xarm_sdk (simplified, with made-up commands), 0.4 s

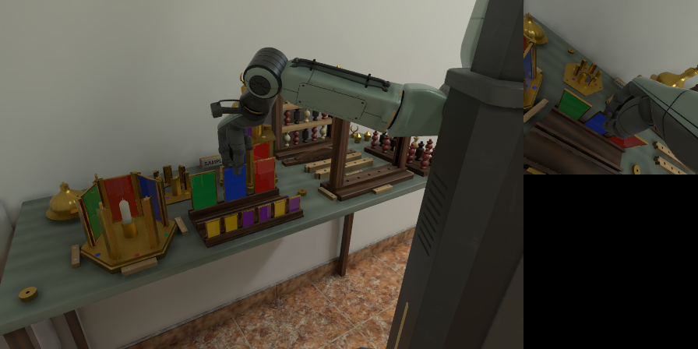R 223 440 110, 0 0 -100, 82 58 0, 0, tips 19 47 148, 30 65 149, 8 65 149, -13 49 74. Base. Camera -457 284 423, 89 12 -43, 13 -99 -1
arm.set_servo_cartesian([222.5, 439.6, 110.1, -180.0, 0.0, 125.4])
arm.set_gripper_position(0)
arm.move_thumb(19.1, 47.0, 148.2)
arm.move_index(30.1, 65.2, 149.4)
arm.move_middle(7.6, 65.2, 149.2)
arm.move_ring(-13.4, 48.5, 73.9)
base.move(0.0, 0.0, 0.0)

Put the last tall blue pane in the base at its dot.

arm.set_servo_cartesian([222.5, 439.8, 114.0, -180.0, 0.0, 125.4])
arm.move_thumb(20.5, 61.6, 143.2)
arm.move_index(28.8, 58.7, 146.8)
arm.move_middle(7.2, 58.7, 146.4)
arm.move_ring(-13.3, 49.5, 69.9)
base.move(-0.1, 0.0, 0.0)
